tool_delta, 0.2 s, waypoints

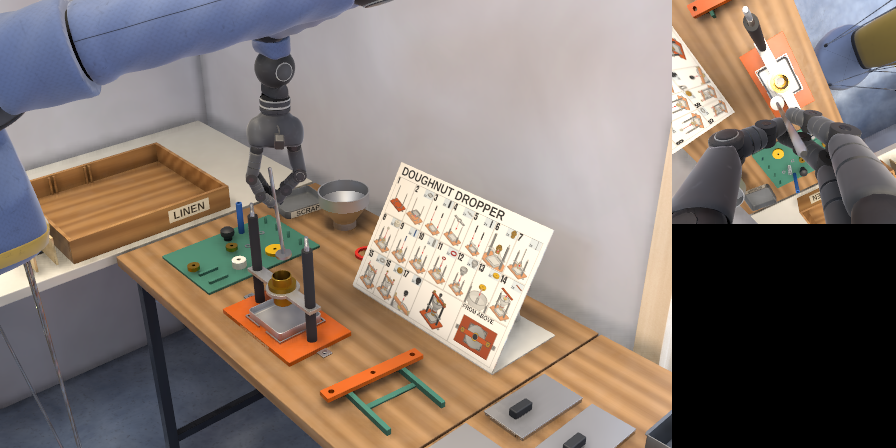R -149 753 1512, -6 100 -4, -99 -7 -11, 0, tips 0 -7 175, 15 11 178, -15 1 174. Base. Camera 1036, -2 48 88, 100 3 0

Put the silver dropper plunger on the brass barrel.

R530500501500501500501t500525486i500472485m500485491 B500500500
